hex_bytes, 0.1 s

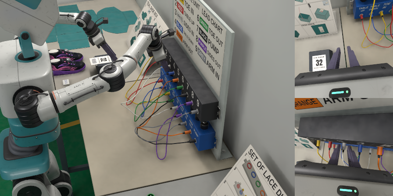R 66 972 1601, 28 87 40, 24 34 -91, 26. L -194 1026 1792, 49 86 13, 27 0 -96, 26. Base. Camera 2047, -1 58 81, 100 2 0

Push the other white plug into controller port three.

7A87F6762800800800CB5800800800800800800CB6800800800
